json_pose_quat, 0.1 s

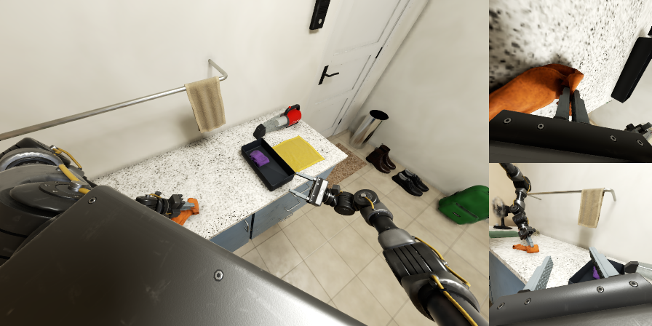R 539 -10 439, 0 100 9, 93 -3 38, 70. L 296 398 299, 55 -36 -75, 62 -42 66, 6. Base. Head 25 52. Camera 118 32 1040, 56 26 -79, 42 -91 0
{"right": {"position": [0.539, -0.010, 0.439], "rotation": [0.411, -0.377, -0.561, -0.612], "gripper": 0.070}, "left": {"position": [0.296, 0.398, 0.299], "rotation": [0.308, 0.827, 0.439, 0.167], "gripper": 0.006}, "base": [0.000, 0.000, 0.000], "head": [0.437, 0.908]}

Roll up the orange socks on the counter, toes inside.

{"left": {"position": [0.291, 0.402, 0.293], "rotation": [0.345, 0.797, 0.455, 0.198], "gripper": 0.004}, "head": [0.435, 0.908]}
